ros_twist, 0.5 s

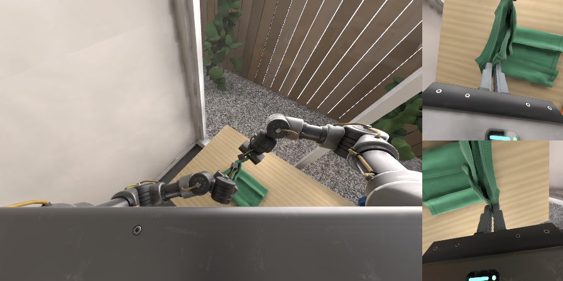R 429 -169 158, 7 21 -98, 69 69 20, 6. L 323 -69 154, 44 -14 -89, -65 -73 -21, 6. Base. Head 0 58. Camera 120 0 839, 53 0 -85, 0 -100 0

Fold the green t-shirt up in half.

right_twist: {linear: {x: 0.042, y: 0.037, z: 0.000}, angular: {x: 0.00, y: 0.01, z: 0.09}}
right_gripper: {position: 0.005}
left_twist: {linear: {x: 0.034, y: 0.029, z: -0.001}, angular: {x: 0.00, y: -0.01, z: 0.09}}
left_gripper: {position: 0.006}
cmd_vel: {linear: {x: -0.026, y: 0.001}, angular: {z: -0.114}}
head: {pan: 0.00, tilt: 0.00}
